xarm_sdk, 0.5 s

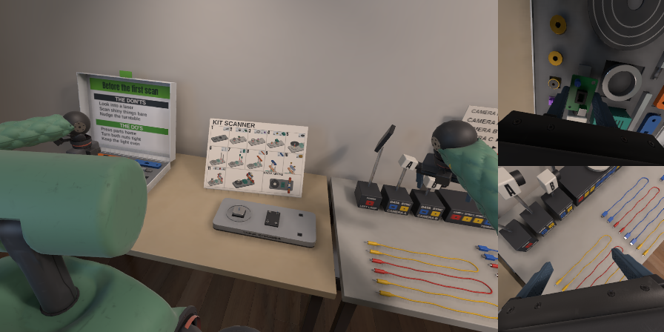R 653 -710 255, 32 -35 -88, -53 -84 14, 110. L 649 504 85, 0 0 -100, 100 -4 0, 43. Base. Camera -105 -267 679, 85 16 -50, 21 -98 6
right.set_servo_cartesian([652.8, -709.5, 255.5, 171.0, -27.0, -28.0])
right.set_gripper_position(850)
left.set_servo_cartesian([648.8, 504.3, 85.4, -180.0, -0.1, 87.4])
left.set_gripper_position(334)
base.move(0.0, 0.0, 0.0)

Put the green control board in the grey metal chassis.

right.set_servo_cartesian([653.5, -710.9, 254.1, 171.0, -27.0, -28.0])
left.set_servo_cartesian([648.3, 381.6, 100.4, -179.9, -0.1, 72.5])
left.set_gripper_position(307)
base.move(0.0, -0.1, 0.0)
